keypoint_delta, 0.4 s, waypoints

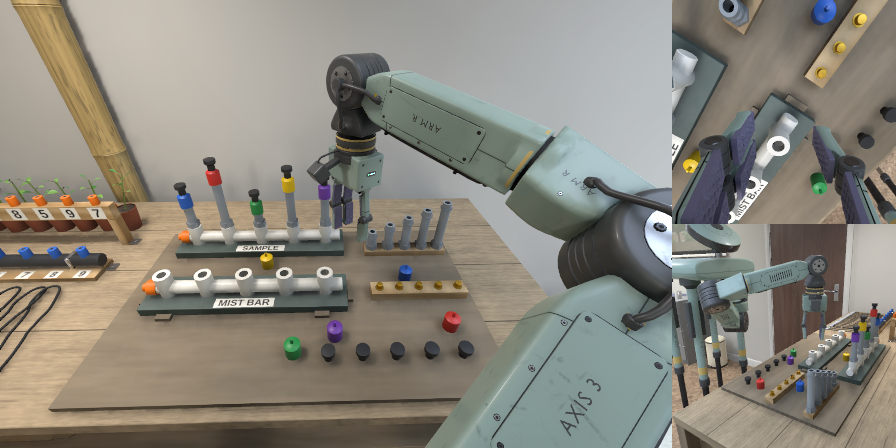R 31 308 431, 0 100 -2, 57 -1 -82, 49. Base. Head 0 35. Camera 488, 0 58 81, 100 0 0

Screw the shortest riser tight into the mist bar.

R548538595538499501468500506 B500500500 E501499
